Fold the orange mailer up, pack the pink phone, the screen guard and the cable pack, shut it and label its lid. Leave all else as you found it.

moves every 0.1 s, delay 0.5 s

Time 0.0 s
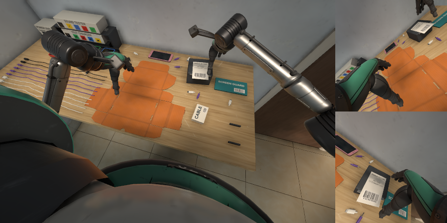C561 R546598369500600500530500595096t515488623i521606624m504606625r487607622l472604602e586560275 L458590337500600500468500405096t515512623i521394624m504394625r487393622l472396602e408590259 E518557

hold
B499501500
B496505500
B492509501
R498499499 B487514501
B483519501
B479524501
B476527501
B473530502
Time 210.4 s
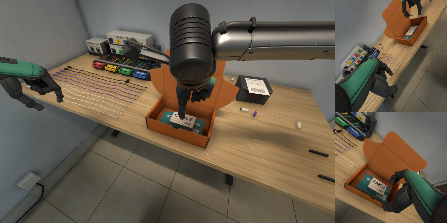C545 R513560320500600501538499592063t515508624i524586626m507585625r490541566l478539560e588513285 L418558320500600500425500433018t515476624i515429626m506457574r490459566l478461560e381563244 E500531

B489546439
B490542445
B491535454
B493526466
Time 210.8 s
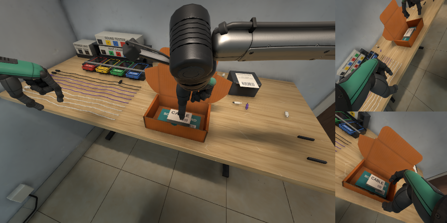C545 R513560320500600501539499592063t515508624i524586626m507585625r490541566l478539560e588513285 L418558320500600500425500433018t515476624i515429626m506457574r490459566l478461560e381563244 E500531

B495515480
hold
hold
hold
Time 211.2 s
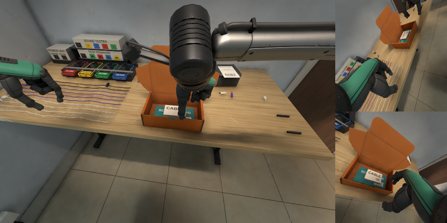C545 R513560320501600501538499592063t515508624i524586626m507585625r490541566l478539560e589513286 L418558320500600500425500433018t515476624i515429626m506457574r490459566l478461560e382563244 E500531

hold
hold
hold
hold
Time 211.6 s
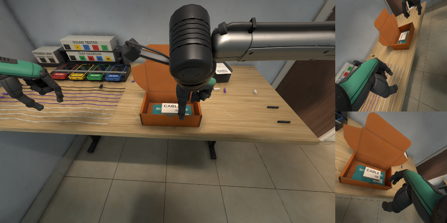C545 R513560320501600501538499592063t515508624i524586626m507585625r490541566l478539560e589513286 L418558320500600500425500433018t515476624i515429626m506457574r490459566l478461560e382563244 E500531

hold
Lt500501500i500499500m500500501
Lt500508501i500491501m499499508r500501504l501500501
Lt500520502i502482501m498487533r500501521l501503511
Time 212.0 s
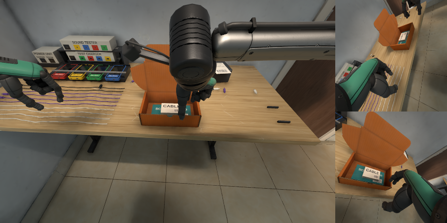C545 R513560319501600501538499592063t515508624i524586626m507585625r490541566l478539560e588513285 L418558320500600500425500433018t515476624i515429626m506457574r490459566l478461560e382563244 E500531

Lt501528501i504472500m497459548r497478548l499492536
Lt501527498i502475497m498446540r497449552l494462547
Lt500519497i504483497m500453519r496437533l491434530
Lm501473503r500453509l494444508
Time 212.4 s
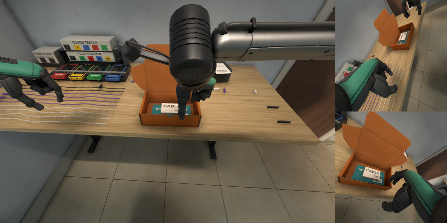C545 R513560320500600501539499592063t515508624i524586626m507585625r490541566l478539560e588513285 L418558320500600500425500433018t515476624i515429626m506457574r490459566l478461560e381563244 E500531

Lm500486500l498471495
Lm500493500r501491498l501492497
hold
Rm500501500 Ll500497499
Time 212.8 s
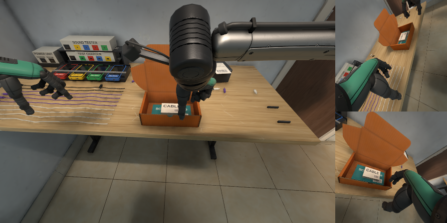C545 R513560320501600501539499592063t515508624i524586626m507585625r490541566l478539560e588513285 L418558320500600500425500433075t515503626i518401626m503423622r488442613l478454595e381563244 E500531

Rt500496501i499505501m499503500r500499504l501499501 Ll500498499
Rt500489501i498511501m499510501r499499522l502496511 Ll500498499
Rt500483500i497517499m498516501r497522548l500507535
Rt500484498i498511498m498517499r496550551l495538547
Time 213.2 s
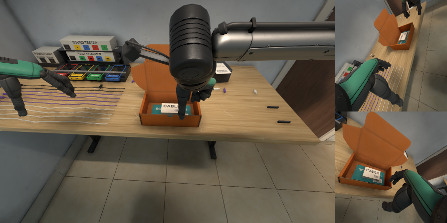C545 R513560320501600501538499592063t515508624i524586626m507585625r490541566l478539560e588513285 L418558320500600500425500433096t515512623i521395624m504395625r487396622l472400604e382563244 E500531

Ri499508498m498512499r498565532l491566531
Rm499506499r500541510l493553511
Rr501519499l498528495
Rr500509498l500511495
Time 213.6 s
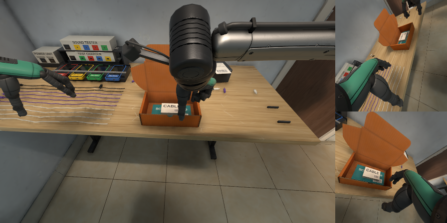C545 R513560320501600501538499592072t515504625i523592627m506589626r490539572l479538562e588513285 L418558320500600500425500433096t515512623i521394624m504394625r487393621l472397603e381563244 E500531

hold
hold
R502501504500493509500t500506501i500499500m500498500r500498500l500501500 L522487508502494498500t500494502i500502501m500502500r500503500l500501501
R503503507501486517500t500512501i500493501m500493500r500492500l500495503 L544475516504489497500t500487502i500507501m500507500r500508500l500505503
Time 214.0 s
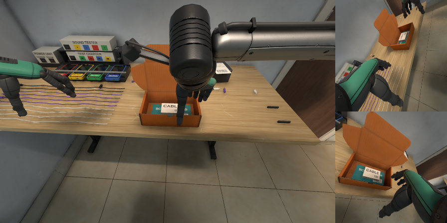C545 R513560320501600501538499592096t515488623i521605624m504606625r487598623l472593607e588513285 L418558320500600500425500433096t515512623i521394624m504394625r487393621l472396602e381563244 E500531

R507504509502482521500t500516501i500488501m500488500r500488500l500492504 L557469520505486496500t500483502i500512501m500512500r500513500l500508504
R506505509502482522500t500514500i500486500m500488500r500488500 L557469520505486496500t500487500i500513500m500512500r500513500l500508504e518493541
R504505510501482522500t500513500i500488500m500488500r500488500l501492504 L556469520505486495500t500491500i501511500m500512500r500513500l501508504
R503505510501482522500t500514500i500488500m500488500r500488500l501494503 L555469520505486495500t500490500i501511500m500512500r500513500l501507503
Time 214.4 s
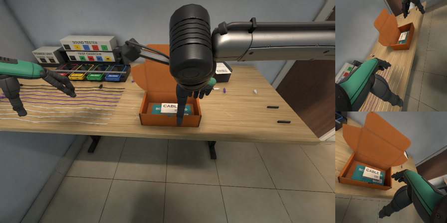C545 R513560320501600501539499592096t515488623i521606624m504606625r487607621l472604602e588513285 L418558320500600500425500433096t515512623i521394624m504394625r487393621l472396602e381563244 E500531

R504506510502482522500t500515500i500487500m500488500r500488500l500490503 L555470521506486496500t500487500i500512500m500512500r500513500l501510502
R503509510502483522500t500513500i500488500m500488500r500488500l500487501 L556470521506486496500t500488500i500512500m500512500r500512500l500512501
R500519512502485519500t500510500i500488500m500488500r500488500l500489500 L556472523506485495500t500491500i500512500m500512500r500512500l500511500
R496528512502489515500t500508500i500488500m500488500r500488500e504515493 L554475527506485495500t500491500i500512500m500512500r500512500l499511500
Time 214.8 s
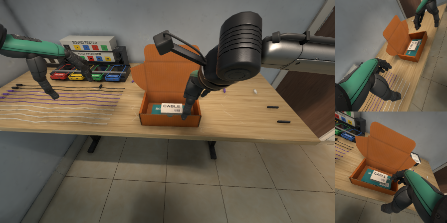C545 R513561323474597500516505599076t515503624i521593625m504595625r487595621l472597606e604522276 L438547327504600506439507421076t515496625i520407626m504405625r487406621l472403606e385559257 E500531

R496522508501494509500t500501500i500495500m500489500r500490500l500493499 L550482534505485495500t500494500i500504500r500505500l500508500
Rt500502500i500495500m500495500r500495500l500489500 L547488541506485496500t501496499i500503500m500502500r500504500l500509500
Rt500499500i500499500m500500499r500497500l500494500 L544495546506485496500t500499500i500503500m500502500l500501500
Rt500505499i500496499m500500499l500495500 L539500547506487496500t500499500i500501500r500503500l500504500
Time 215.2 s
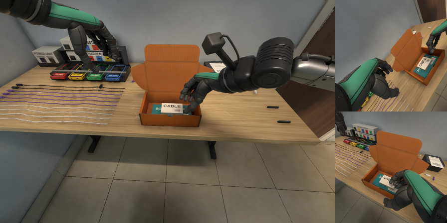C545 R513563326451587492492504600049t515518624i521580625m504583625r487582622l473587610e616531264 L458536335507599513454515413052t515485625i521419625m504417625r487420621l473413609e399553276 E500531

Rt500501500i500499500m500498500 L524502532504492497500t500495499i500503499m500503499
Rt500501500i500499500m500500501 Lt500498500i500502500m500502500l500502500
Rt500504499i500498500m500499500l500499500 L499500501501499499500t500497500i500502500m500501500l500501500
Rt500501500i499500500m500498500 Lt500495499i500503500m500501500
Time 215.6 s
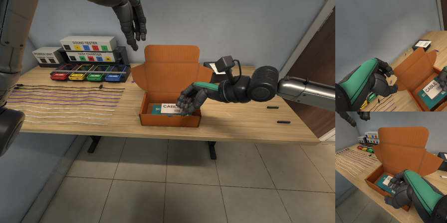C545 R512571330437577486478500598028t515525624i521568625m504568625r487568622l473574609e617535263 L482527350510597523477525406030t515475625i521430626m504430626r487431621l473428609e416545289 E500531

Rt500502500i500499500m500499500 L499500500t500499500i500501500l500501500
Rt500505499i500497499m500498500 Lt500501500m500501500
R500500500t500499500i500501500 L500500501i500499500m500501500
L499500502
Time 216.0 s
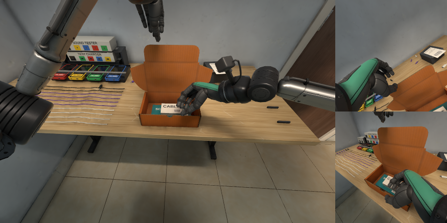C545 R512571330437577486478500598025t515527624i521566625m504567625r487566622l473569609e616535262 L493527363510595530490531405024t515472624i521433625m504432625r487434621l472431609e427542293 E500531

Rt500496501
L500500500
Rm500501500
hold
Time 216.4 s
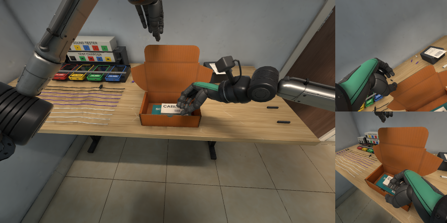C545 R512571330437577486479500598020t515530624i521564625m504566625r487566622l472569609e617535262 L493527364510595530490531405021t515470624i521435625m504433625r487434621l472432609e427542293 E500531

R500508500t500505500i500496500m500496500r500495500l500495500 L500506499t500496500i500504500m500505500r500505500l500505500
R499522500 L499518499
R499529500i500496500r500495500l500495500 L499526499t500496500i500505500m500505500l500506500
R500525501t500504500i500496500m500495500r500495500l500495500 L499524499t500496500i500505500m500505500r500505500l500506500
R501516501t500504500i500496500r500495500l500495500 L500515499t500496500i500505500m500505500r500505500l500506500
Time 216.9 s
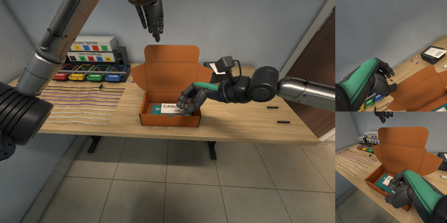C545 R512571330437577486479500598023t515528624i521566625m504566625r487566622l472569609e617535263 L493527364510595530490531405023t515472624i521434625m504434625r487434621l472432609e427542294 E500531

Ri500496500m500495500r500495500l499495500 L500506500t500496500i500505500m500505500r500505500l500506500
R502506499t500504500i500495500m500495500r500495500l498495500 Lt500496500i500505500m500505500r500505500l500506500
Rt500504500i500496500m500495500r500495500l498495500 Lt500496500i500505500m500505500r500505500
Rt500504500i500495500m500495500r500495500l498495500 L501500500t500496500i500505500m500505500r500505500
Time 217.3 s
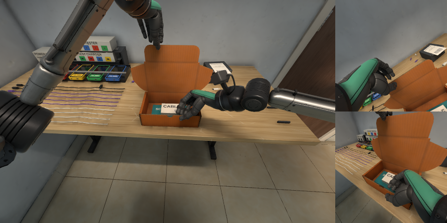C545 R511579330437577486478500598015t515532624i521562625m504562625r487562622l472564609e616538263 L493533364510595530490531405015t515468624i521438625m504439625r487439621l472437609e426546292 E500531

Ri500495500m500496500 Lt500499500i500501500m500500499r500505500l501503500
R502503500t500505498i500497499m500500499r500497500l498496500 L500500499502500500500t501490496i499505497m500501498r500504500l501503500
R502504500t501515494i500493496m500498498 L500501498505500500500t502481492i499509495m500504497r501503499
R501505499t502524489i499489494m500496497 L499502494513500499500t502475488i499513494m500506497r501504498
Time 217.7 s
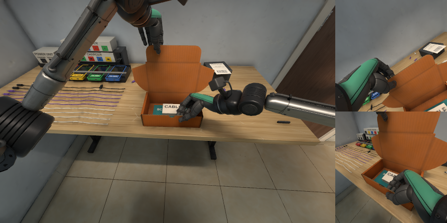C545 R511582331438577487478499598004t515537624i521557625m504555625r487555622l474558609e616539263 L493537364511595530490531405003t515463624i521445626m504445625r487445622l472445610e425549292 E500531

Rt503525489i499488495 L499502490522499498500t502477490r501505497
Rt502524489i499488495r500499500 L498504487527499498500
Rt502523490i499487495m501496498 L499506487529500497500t501479491m501506497e474527478
L499509487529500497500e475527475
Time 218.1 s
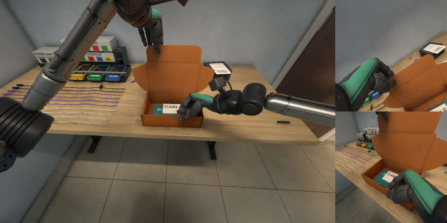C545 R511582331438577486477499597000t515538625i521554626m504552625r487550622l474553609e616539263 L493537364511594532490533406000t516462624i521447625m504447624r487449622l473449610e425549291 E500531

L499512487529500497500e480529473
L499517488529499498500e485531471
L499521489529499498500e489532470
L499526493529499497500t501481492i498516493m500508496r502508497e494531470
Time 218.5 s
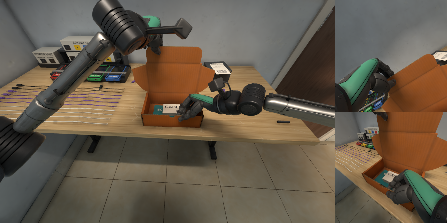C545 R511583331439578486477499597000t516540624i521554625m504551624r487550622l474552609e616540264 L493538361512582555492556418000t516460623i522446625m504447625r487448622l473449610e417557286 E500531

L499531498528499497500e500528474
L499534505528499497500e506523482
L499536510527500498500e512516493
L500529511520500498500
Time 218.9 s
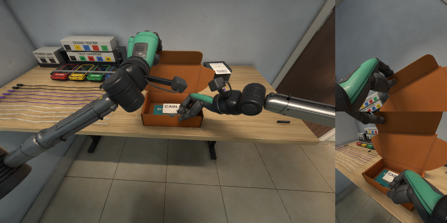C545 R511582331439578486477499597000t516541624i519554625m504552624r487549622l474552609e616540264 L492540355516547587495588453000t516459623i522445626m505446625r487447623l473449610e409568276 E500531

L500516507510500499500i499513495r501508496
hold
hold
hold
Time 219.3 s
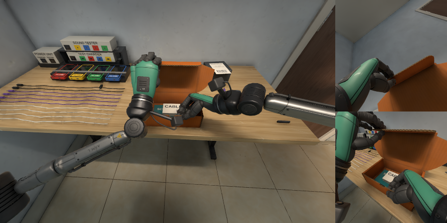C545 R511582331439578486477499597000t516541624i519554625m504552624r487549622l474552609e616540264 L492548354517507598499600493000t516459623i520447625m504446625r488447623l473449610e408579266 E500531

R502503501t500511496i500493497m500497499l499500500 L499501501496500499500t500489496i500506498m500503499r501504498
Rt500501500i500499500m500499500l499500500 L498496497492500500500t501500500i501500500m500500501r500500501
Rt500499500i500501500m500501500r500501500l500501500 L498487493485499500500t500501500i500499500m500499500r500499500l500499500
R502501500t500499500i500502500m500502500r500502500l499502500 L496479490479499501500t500501500i500498500m500498500r500498500l500498500
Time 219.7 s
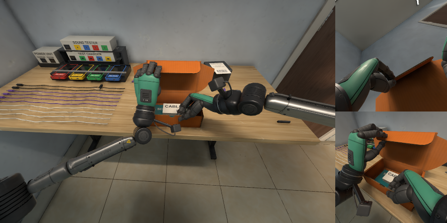C545 R511582331439578486477499597000t516541624i519554625m504552624r487549622l474552609e616539264 L493552355517493598500600508000t516461624i520448625m504447624r487448622l473449610e411581266 E500531

R504495500t500499500i500502500m500503500r500503500l499502500 L484477488479500502500t500502499i499498499m500498499r500497500l500497500
R507485501t500498500i500503500m500503500r500504500l499502500 L470480488482501501500t500502500i500497500m500497500r500497500l500496500e468479491
R515468502499501502500t500491500i500508500m500510501r500513500l497513501 L462486492481504497500t500508500i500490500m500492500r500489500l500491500e460471488
R525457504500502504500t499488500i501508500m500510501r500511500l499511500 L461491498479507492500t499508500i501489500m500491500r500489499l500486500e459466485
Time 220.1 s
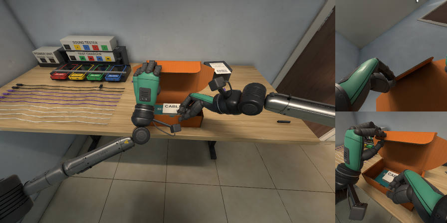C545 R511582331438578486477499597000t516539624i519555625m504552624r487549622l475552609e616539264 L492551353517500598499600501001t516462624i520447625m504446625r487447623l473449610e410581265 E500531

R540463508499504507500t499491500m500509501r501508499l500507500 L465496504477510488500t499507500i501492500m500492500r500492499e462463483
R551476513499505509500t499497500i501503500r500506500l499505499 L468499508475512485500
R557485519498507511500 L470502510474512484500m500498501l500497500
R555488525498507511500t500501500 L472504511474512484500
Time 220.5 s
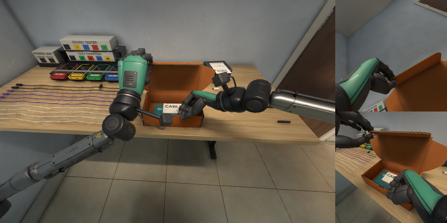C545 R512580330438577486478500598004t516537624i519557625m504555624r487552622l475554609e616538262 L486544349517525595498597475004t516464624i519444625m504444625r487444623l473447609e402577261 E500531

R546489535499508512500 L474505512474512485500
R536490544499508512500 L477507514475512485500e487464493
R525492547499507511500 L481509515477511485500
R517493547499506509500e488505527 L485511516478510486500
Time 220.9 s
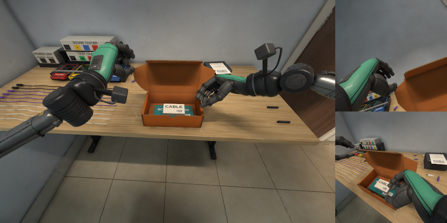C545 R530565335429570490484499599023t515527624i521565625m504565625r488564621l474566609e622535252 L470544350538552576506581442022t515472624i521434625m504434625r487434622l473433609e386562255 E500531

R510496536499505506500 L489514518478510487500
R504497519 L491516520478510487500e511508521
R500499504500501501500 L493518520477511486500
L494521520476512485500
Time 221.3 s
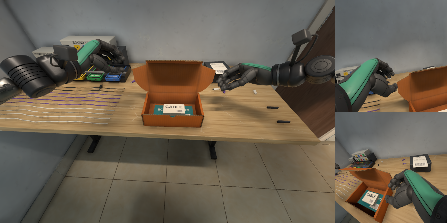C545 R548559351418557497496499600023t515528624i521566625m504566625r487566622l473568609e623536249 L461547354561564546508553416023t515472624i521434625m504434626r487434622l473432610e378547250 E500531

L496518518479511486500
L499511510488507492500
hold
R500499499
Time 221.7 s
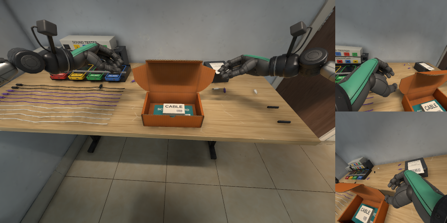C545 R551557363414550500500500600023t515528624i521566625m504566625r487566622l473568609e619538257 L457553361577561516502523403023t515472624i521434625m504434626r487434622l473432610e379544254 E500531

hold
hold
hold
R500501501
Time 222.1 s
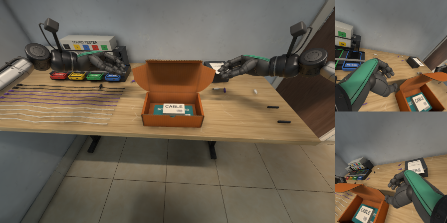C545 R551557362413550501501500600023t515528624i521566625m504566625r487566622l473568609e620538257 L456558366586550492491500400023t515472624i521434625m504434626r487434622l473432610e388551265 E500531

hold
hold
hold
R487498497t500505500i500496500m500495500r500495500l500496500 L513500497t500496500i500504500m500505499r500505500l500505500
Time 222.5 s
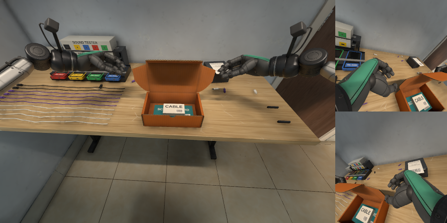C545 R551557363413550501501500600023t515528624i521566625m504566625r487566622l473568609e620538257 L456558366586550492491500400023t515472624i521434625m504434626r487434622l473432610e388551265 E500531

R474497495500499500500i500495500 L526501494500499500500
R469497496t500505500m500495500r500494500l500496500 L533500493t500496500i500504500m500505500r500505500l500506500
R474499499t500504500i500495500m500495500r500494500l500496500 L530499495t500497500i500504500m500504500r500506500l500506500
R485499500t500504500i500495500m500495500r500494500l500496500 L523500497t500497500i500504500m500504500r500505500l500506500
R494499500t500504500i500495500m500495500r500494500l500496500 L514500499t500497500i500505500m500505500r500506500l500506500
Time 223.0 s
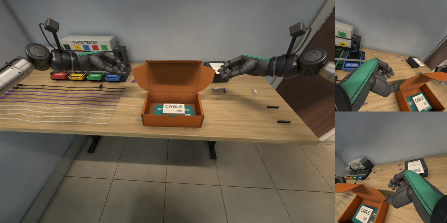C545 R551557363413550501501500600023t515528624i521566625m504566625r487566622l473568609e619538257 L456558366586550493491500400023t515472624i521434625m504434626r487434622l473432610e388551265 E500531

Rt500504500i500495500m500494500r500494500l500496500 L506499499t500497500i500505500m500504500r500506500l500506500
R500500500t500504500i500495500m500494500r500495500l500496500 L502499499t500496500i500505500m500504500r500506500
Rt500504500i500495500l500496500 L500500500i500505500m500505500
R500500499500501500500t500505499i500498499m500499499l500493500 Lt500496500i500505500
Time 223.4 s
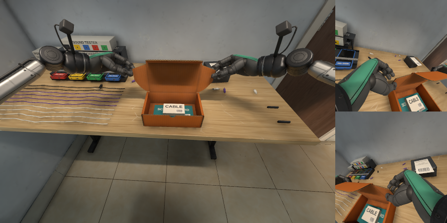C545 R541557362413550500500500600012t515533624i521560625m504560626r487560622l473563609e618538260 L468559363586550493492500400014t515468624i521439625m504440625r487440622l473439610e389551267 E500531

R500501497500506500500t501515495i500494497m500497498r501497499l500493500 L500500499500497500500t500496499i500502499m500500499l500502500
R499501495500512500500t503523489i499490494m500495496r501496498 L500500497500493500500t501487495i500506497m500501498r501503499
R499500493500515500500t503524488i499488494m500493496r501495498e508483487 L500500494500488500500t502478491i499510495m500504497r501504498
R499500493500516500500t502524489i499487495m500492496l500498500 L500500493500485500500t502477490i499512495r501505498
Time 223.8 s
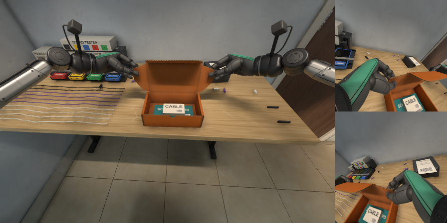C545 R539557362413550500500500600002t515537625i521554626m504553626r487553622l473558609e618537261 L472559363586550493492500400004t515464624i521444625m504445625r487447622l472446610e389551267 E500531

R499499493499516500500 L500500493500484500500i499513495m500506498l500501500
R497500492499517500500 L501500492499483500500e491492490
R496500491500519501500 L503501490499480499500i500513494r501506497
R495500490501522502500 L504502489500477499500
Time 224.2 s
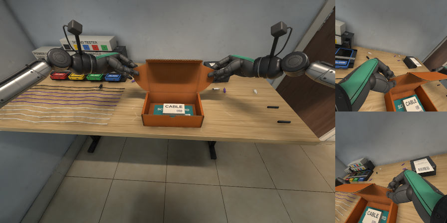C545 R539557361414550507508500600000t516539624i521553625m504553626r487552622l473551609e619536258 L472559363587550497497500400000t515462624i521447625m504447624r487448622l472448610e388550266 E500531

R493501489502525504500 L507503488501475496500
R491501489504526507500 L509503487503473493500
R488502489507526509500 L511504486506472490500
R486502490510526511500 L514505488508472488500e524535512
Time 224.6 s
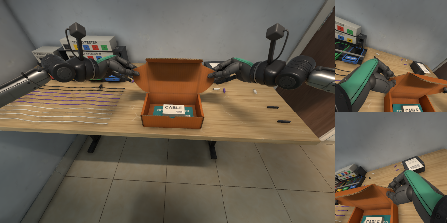C545 R539557359418551526531500595000t515540624i521552625m503552625r487552622l473549609e621531254 L472559361585551517519500402000t515460623i520448625m504448625r487448622l472449610e384547261 E500531

R482501491511526510500e473531534 L517505489509473489500r501504498e535537519
R480501492509526508500e464540539 L520504490508473491500e544537525
R485501495505518505500e469532529 L516503493505481494500
R492500498502508503500 L509501497i497514494r500501500
